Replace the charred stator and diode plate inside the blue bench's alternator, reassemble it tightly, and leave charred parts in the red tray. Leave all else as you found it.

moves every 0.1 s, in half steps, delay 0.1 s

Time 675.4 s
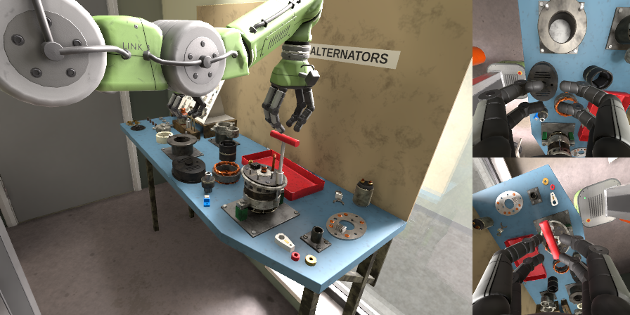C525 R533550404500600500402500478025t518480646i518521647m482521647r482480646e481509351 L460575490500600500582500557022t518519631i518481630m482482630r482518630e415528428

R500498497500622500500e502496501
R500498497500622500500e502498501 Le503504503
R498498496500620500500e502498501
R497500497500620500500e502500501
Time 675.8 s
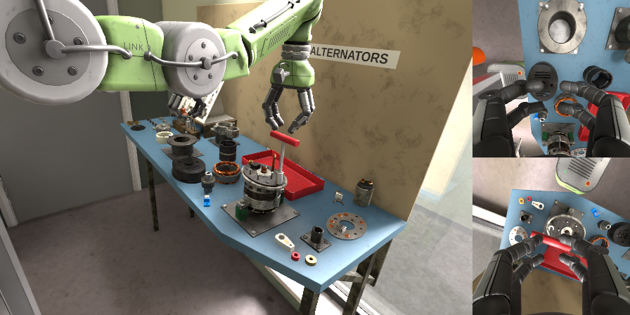C525 R533549404500600500420500560025t518480646i518521647m482521647r482480646e481509351 L460575490500600500582500557022t518519631i518481630m482482630r482518630e415528428

R498500499502620501500e503500503
R500500497502620501500e502500501
R500498497500620500500
R497498497499622502500e505502504
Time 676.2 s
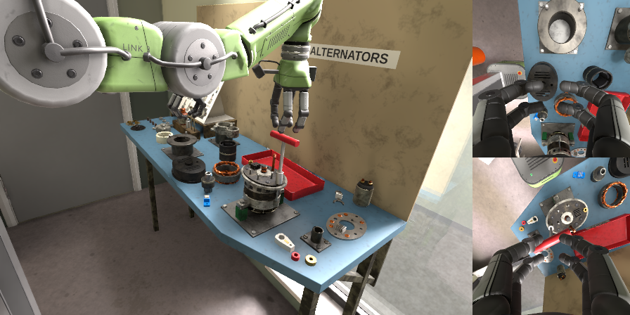C525 R533550404500600501493499600025t518480646i518521647m482521647r482480646e481509351 L460575490500600500582500557022t518519631i518481630m482482630r482518630e415528428

R498498499502618501500e503496503
R500498497502600501500
R498500496500576500500e502500501 Le502502501
R500498497500544500500
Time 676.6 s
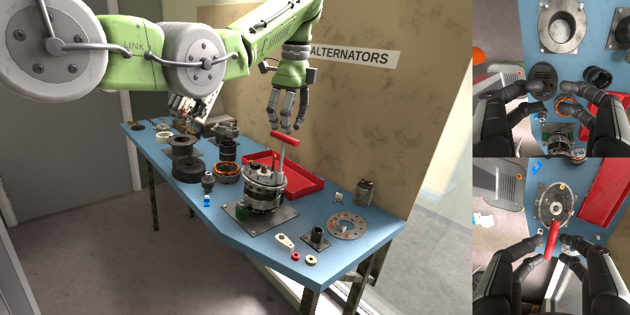C525 R533550404500600501568500574025t518480646i518521647m482521647r482480646e481510351 L460575490500600500582500557022t518519631i518481630m482482630r482518630e415527428

hold
hold
hold
R498516499
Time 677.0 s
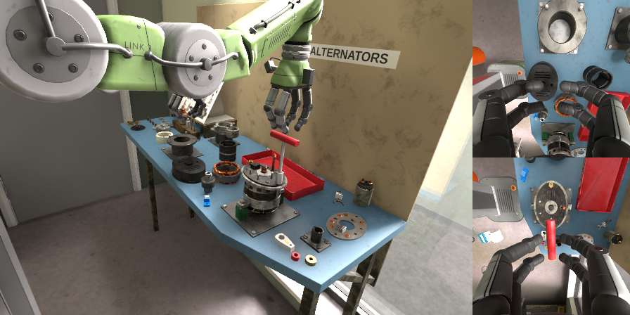C525 R533550404500600501581500559025t518480646i518521647m482521647r482480646e481509351 L460575490500600500582500557022t518519631i518481630m482482630r482518630e415528428

R498532499500496500500
R497540497498488499500
R497534497498472499500
R498522496500438500500
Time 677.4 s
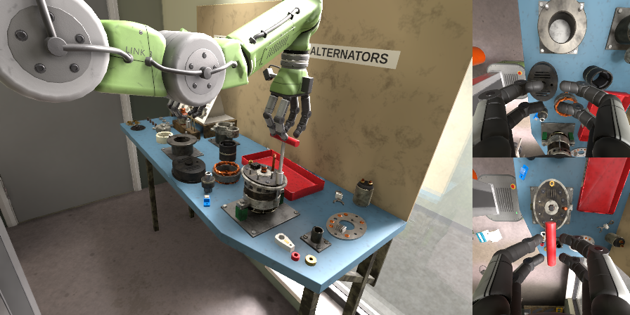C525 R533555404500600500578500562025t518480646i518521647m482521647r482480646e481513351 L460575490500600500582500557022t518519631i518481630m482482630r482518630e415528428

R500506497501406498500
R500498497501390498500
R497498497500384500500i500499500
R498500496500382500500
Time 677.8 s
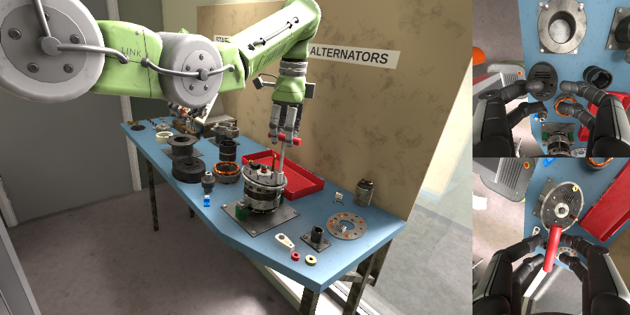C525 R533558404500600500531500595025t518480646i518521647m482521647r482480646e480512350 L460575490500600500582500557022t518519631i518481630m482482630r482518630e415528428

R500500497500382500500
R500498497500384500500
R498498499500382500500
R498498499500382500500
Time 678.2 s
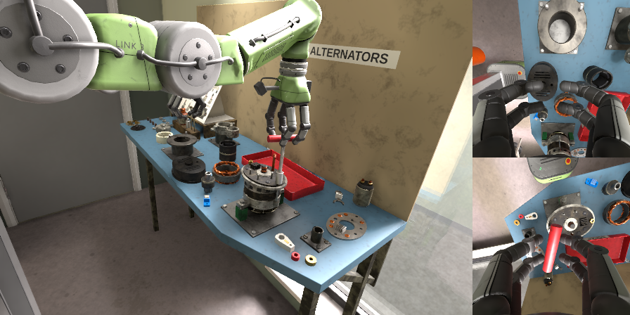C525 R533558404500600500449500586025t518480646i518521647m482521647r482480646e480509349 L460575490500600500582500557022t518519631i518481630m482482630r482518630e415528428

R498498499500382500500
R500498497500384500500
R497500497500384500500
R498498499501382498500e500496500
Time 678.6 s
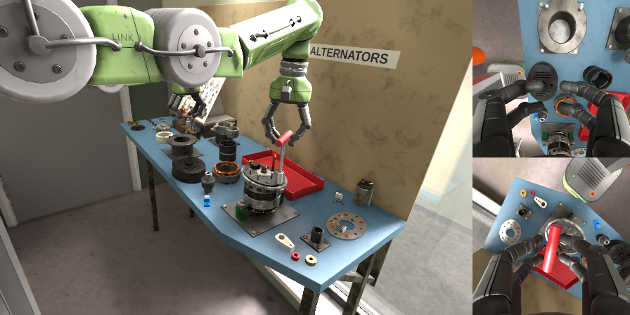C525 R533558404499600500402499520025t518480646i518520647m482521647r482480646e480505349 L460575490500600500582500557022t518519631i518481630m482482630r482518630e415528428

R498498499501382498500
R498500496500382500500e502502501
R498498496500382500500
R500498497500382500500e502506501 Le502498501
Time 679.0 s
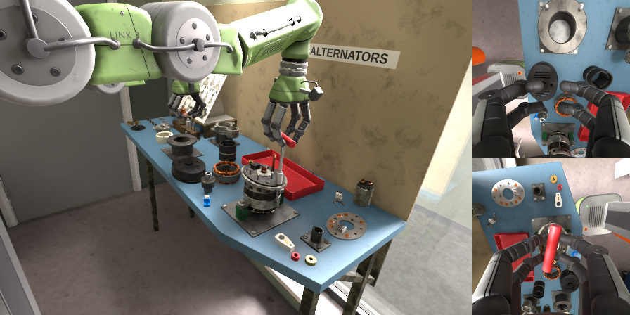C525 R533558404500600500420500440025t518480646i518520647m482521647r482480646e479504349 L460575490500600500582500557022t518519631i518481630m482482630r482518630e415528428

R500498497501384498500
R498500499501384498500e502502501
R498498499500384500500e502498501
R497498497500382500500e503502503
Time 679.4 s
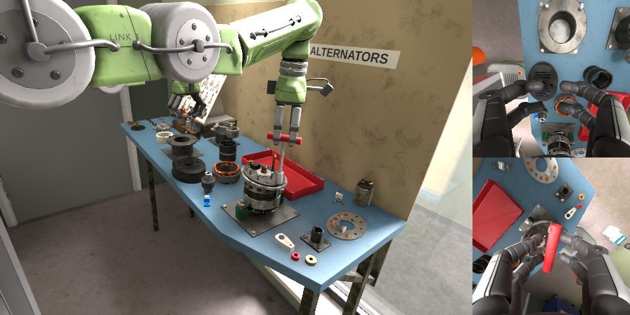C525 R533558404500600500491500400025t518480646i518520647m482521647r482480646e479504349 L460575490500600500582500557022t518519631i518481630m482482630r482518630e415528428

R498498496500386500500
R500500497500406500500e502502501 Le502498501
R500498497500436500500
R498494499500486500500
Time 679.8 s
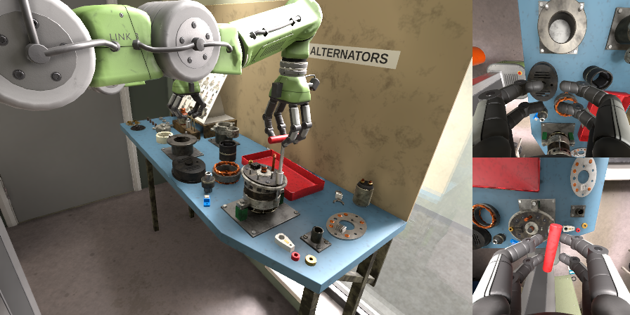C525 R533558404500600500564500423025t518480646i518520647m482521647r482480646e479504349 L460575490500600500582500557022t518519631i518481630m482482630r482518630e415528428

R498486496500530500500
R500464497500538500500
R500448497500534500500
R498460499501560498500
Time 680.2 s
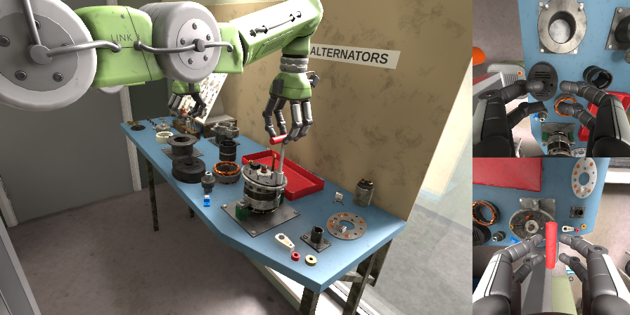C525 R533555404500600500560500420024t518480646i518520647m482521647r482480646e480503349 L460575490500600500582500557022t518519631i518481630m482482630r482518630e415528428

R497484497500598500500
R498498499500618500500
R501498498500620500500
R500500497500622500500
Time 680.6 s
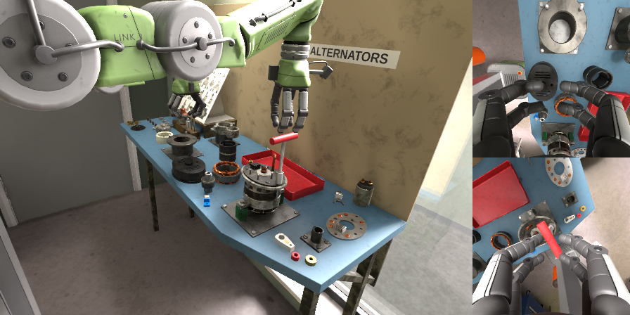C525 R533549404500600500504500400024t518480646i518520647m482521647r482480646e480504350 L460575490500600500582500557022t518519631i518481630m482482630r482518630e415528428

R498498496500622500500
R497498497500622500500
R498500499500622500500e503508503
R498500499500624500500e502498501
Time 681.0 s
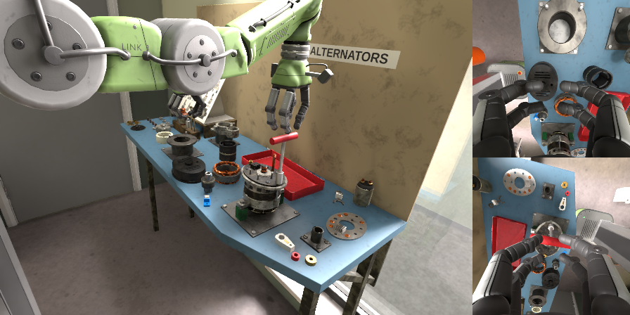C525 R533549404500600500426500433024t518480646i518520647m482521647r482480646e481509351 L460575490500600500582500557022t518519631i518481630m482482630r482518630e415528428

R500498497502622501500e500496500
R498500496502622501500
R500500497500622500500e505506504
R498500499500622500500e503496503 Le503504503
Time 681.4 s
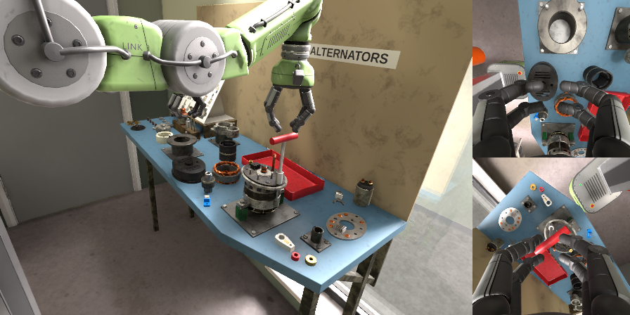C525 R533549404500600500401500515024t518480646i518520647m482521647r482480646e481509351 L460575490500600500582500557022t518519631i518481630m482482630r482518630e415527428

R498498499500622500500e500492500
R498498496500622500500e502498501
R500498497500624500500e502500501
R500498497500622500500e502500501
